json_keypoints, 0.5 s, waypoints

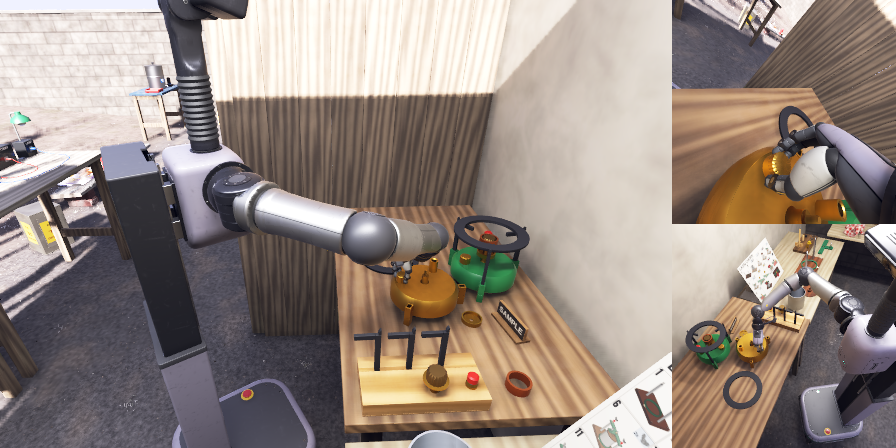R 457 -226 88, -1 1 -100, 21 98 1, 22, tips 9 21 104, 21 54 105, 5 57 105, -8 36 47. Base. Camera -122 -831 697, 46 75 -48, 85 -53 -1
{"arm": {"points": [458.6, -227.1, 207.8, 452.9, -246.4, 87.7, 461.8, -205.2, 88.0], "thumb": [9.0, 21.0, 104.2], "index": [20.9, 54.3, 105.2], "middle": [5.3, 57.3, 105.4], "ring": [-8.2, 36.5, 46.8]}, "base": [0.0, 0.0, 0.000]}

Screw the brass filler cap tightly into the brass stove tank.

{"arm": {"points": [459.1, -226.5, 207.2, 452.4, -252.0, 87.1, 463.8, -199.2, 87.4], "thumb": [9.5, 13.0, 104.4], "index": [21.1, 62.8, 105.3], "middle": [6.3, 65.0, 105.7], "ring": [-8.2, 36.0, 48.3]}, "base": [0.1, 0.1, 0.000]}
